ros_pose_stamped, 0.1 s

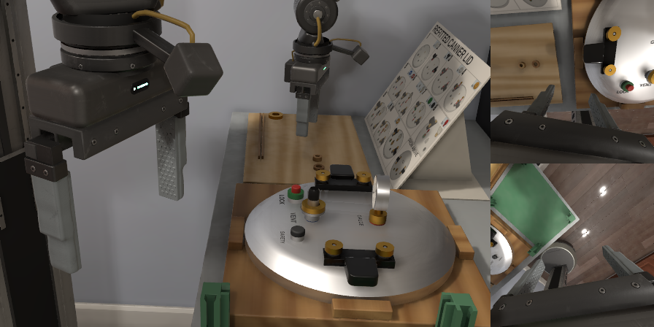R 502 -329 335, 0 0 -100, 0 -100 0, 110. L 362 332 161, 0 0 -100, 19 -98 0, 65. Base. Camera 777 -625 567, -45 78 -43, 86 50 2
right_pose: {position: {x: 0.5024, y: -0.3292, z: 0.3351}, orientation: {x: -1.000, y: 0.000, z: 0.001, w: 0.000}}
right_gripper: {position: 0.1100}
left_pose: {position: {x: 0.3623, y: 0.3316, z: 0.1611}, orientation: {x: 0.995, y: 0.096, z: -0.002, w: 0.000}}
left_gripper: {position: 0.0653}
base: {forward: 0.0000, left: 0.0000, turn_left: 0.000}

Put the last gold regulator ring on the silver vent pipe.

right_pose: {position: {x: 0.5023, y: -0.3291, z: 0.3353}, orientation: {x: -1.000, y: 0.000, z: 0.000, w: 0.000}}
left_pose: {position: {x: 0.3284, y: 0.3931, z: 0.1610}, orientation: {x: 0.993, y: 0.118, z: -0.002, w: 0.001}}
base: {forward: 0.0001, left: 0.0001, turn_left: 0.000}
